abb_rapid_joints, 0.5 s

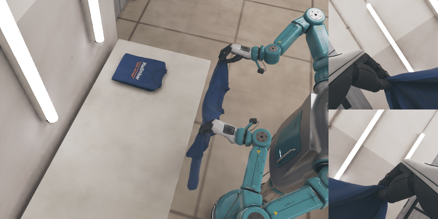R joints 126 72 -124 139 18 -61 102, 474 -257 703, 64 13 -76, 77 -11 63, 0, tips 14 39 125, 22 49 125, 4 47 125. L joints 77 44 -72 137 13 -92 87, 475 128 703, 64 -13 -75, -77 -11 -63, 0, tips 15 -39 125, 22 -50 126, 4 -47 124. Torso joints 661. Base. Camera 492 766 1726, 13 -55 -83, -96 -28 4
T_ROB_R: MoveAbsJ [125.8,71.7,-124.3,139.3,17.6,-60.6,102.0], vmax, fine, tool0;
T_ROB_R: g_MoveTo 0.0;
T_ROB_R: Set_thumb [14.1,38.6,124.8];
T_ROB_R: Set_index [21.6,49.2,125.3];
T_ROB_R: Set_middle [3.9,46.8,124.8];
T_ROB_L: MoveAbsJ [76.9,44.0,-71.5,137.2,12.9,-92.5,87.3], vmax, fine, tool0;
T_ROB_L: g_MoveTo 0.0;
T_ROB_L: Set_thumb [15.1,-39.2,125.3];
T_ROB_L: Set_index [22.1,-49.8,125.5];
T_ROB_L: Set_middle [4.0,-47.3,124.1];
Set_torso [660.9];
Set_base [0.0,0.0,0.0];

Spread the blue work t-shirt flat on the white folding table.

T_ROB_R: MoveAbsJ [126.1,72.2,-124.3,139.8,17.7,-60.7,101.8], vmax, fine, tool0;
T_ROB_R: Set_thumb [20.2,77.8,102.5];
T_ROB_R: Set_index [17.8,22.4,110.3];
T_ROB_R: Set_middle [5.5,33.8,117.5];
T_ROB_L: MoveAbsJ [77.0,43.9,-71.5,137.7,12.9,-93.0,87.4], vmax, fine, tool0;
T_ROB_L: Set_thumb [20.2,-80.1,102.6];
T_ROB_L: Set_index [17.0,-22.0,110.9];
T_ROB_L: Set_middle [5.2,-37.2,118.2];
Set_base [-4.9,-1.1,-0.1];
